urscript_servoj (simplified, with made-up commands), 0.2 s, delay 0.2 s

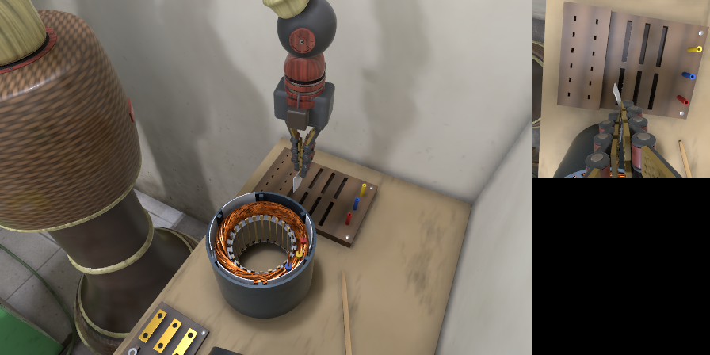R joints 29 24 47 81 1 26 96, 522 -266 166, 1 0 -100, 81 -59 1, 1. Torso joints 390. Camera 335 -710 684, 16 63 -76, 96 -29 -4
servoj([0.5067, 0.4207, 0.8262, 1.4166, 0.0123, 0.4569, 1.6827])
rq_move(254)
set_torso([0.390])

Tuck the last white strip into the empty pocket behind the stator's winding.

servoj([0.5878, 0.3337, 0.8087, 1.4783, 0.0125, 0.5123, 0.8045])
rq_move(255)
